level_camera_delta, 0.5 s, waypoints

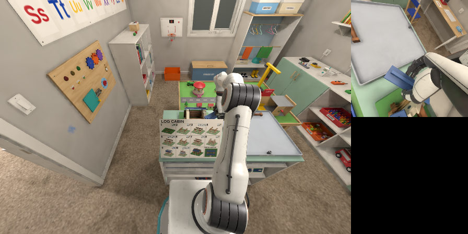R 342 689 660, -16 95 28, 50 32 -81, 51, tips 21 30 177, 34 102 178, 9 102 178, -14 61 80, -31 60 72. Base. Head 0 48. Camera 842, 0 74 67, 100 0 0

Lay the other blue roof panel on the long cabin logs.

R381478485523550509486t501515498i499493498m500493498r500500500l501500500 E499500
